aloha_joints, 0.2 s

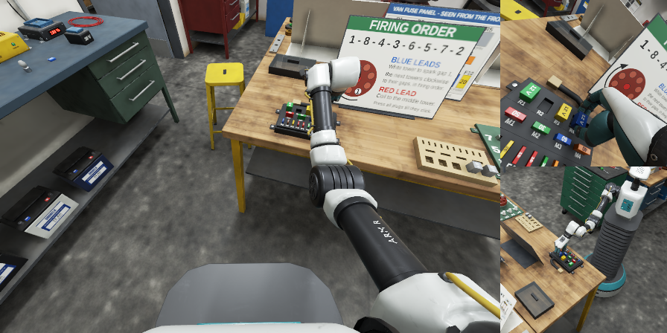R joints 58 1 59 -11 -77 17, 708 -279 66, 1 0 -100, 94 -33 2, 22, tips 15 28 124, 24 65 125, 7 65 125, -10 43 56, -22 42 51. Torso joints 301. Base. Camera 103 -4 531, 59 -1 -81, -1 -100 0
[1.013, 0.026, 1.029, -0.186, -1.339, 0.305, 0.23, 0.015, 0.028, 0.124, 0.024, 0.065, 0.125, 0.007, 0.065, 0.125, -0.010, 0.043, 0.056, -0.022, 0.042, 0.051, 0.301, 0.000, 0.000, 0.000]

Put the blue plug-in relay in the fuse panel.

[1.010, 0.025, 1.025, -0.187, -1.336, 0.306, 0.07, 0.018, 0.056, 0.113, 0.022, 0.053, 0.121, 0.006, 0.052, 0.119, -0.011, 0.043, 0.056, -0.022, 0.042, 0.050, 0.301, 0.000, 0.000, 0.000]
